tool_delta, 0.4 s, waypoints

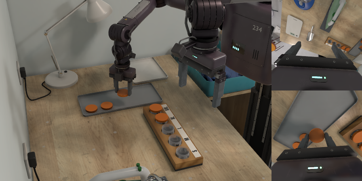R -69 893 1406, 0 100 0, 91 0 -42, 55. L 154 504 789, 0 100 0, -59 0 81, 110. Base. Camera 1774, -1 53 84, 100 1 0

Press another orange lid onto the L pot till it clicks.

R435626491500501500491 L501500501500500500500
